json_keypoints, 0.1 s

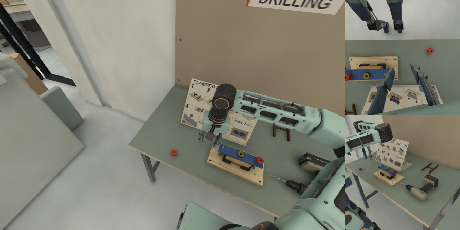R 375 170 184, 1 0 -100, -25 97 -1, 53. Base. Head 26 49. Camera -10 169 772, 60 29 -75, 43 -90 0
{"arm": {"points": [374.4, 170.2, 304.4, 384.6, 134.6, 184.6, 366.1, 205.0, 184.2]}, "base": [0.0, 0.0, 0.000], "head": [0.449, 0.849]}

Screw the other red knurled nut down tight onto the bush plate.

{"arm": {"points": [368.4, 196.0, 297.4, 387.5, 164.2, 177.6, 351.5, 227.4, 177.2]}, "base": [0.1, -0.2, 0.000]}
